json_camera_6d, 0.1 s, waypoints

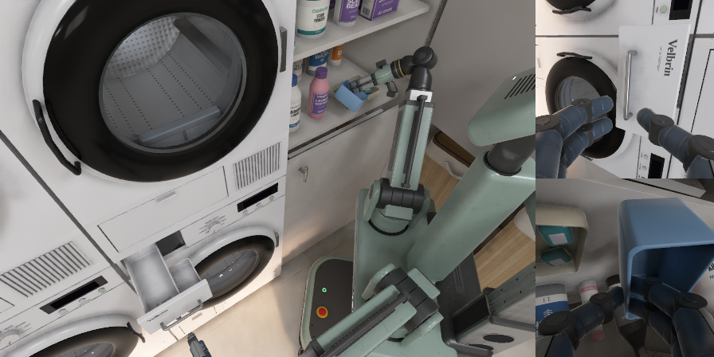R 306 -330 1174, -76 18 63, -49 48 -73, 0, tips 0 -7 145, 12 7 146, -12 7 146. L -183 416 825, -49 -27 83, -26 -86 -43, 22, tips 0 20 146, 12 -19 146, -12 -19 147. Camera 959, -1 -64 -77
{"right": {"position": [0.306, -0.330, 1.174], "rotation": [0.431, 0.858, 0.279, -0.491, 0.482, -0.725], "gripper": 0.000, "thumb": [0.000, -0.007, 0.145], "index": [0.012, 0.007, 0.146], "middle": [-0.012, 0.007, 0.146]}, "left": {"position": [-0.183, 0.416, 0.825], "rotation": [-0.831, 0.429, -0.354, -0.259, -0.862, -0.435], "gripper": 0.022, "thumb": [0.000, 0.020, 0.146], "index": [0.012, -0.019, 0.146], "middle": [-0.012, -0.019, 0.147]}}

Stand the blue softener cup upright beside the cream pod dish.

{"right": {"position": [0.307, -0.331, 1.189], "rotation": [0.450, 0.866, 0.218, -0.576, 0.468, -0.670], "gripper": 0.000, "thumb": [0.000, 0.010, 0.135], "index": [0.012, -0.008, 0.139], "middle": [-0.012, -0.007, 0.139]}, "left": {"position": [-0.183, 0.416, 0.825], "rotation": [-0.831, 0.430, -0.352, -0.255, -0.858, -0.446], "gripper": 0.022, "thumb": [0.000, 0.021, 0.145], "index": [0.012, -0.020, 0.146], "middle": [-0.012, -0.020, 0.146]}}
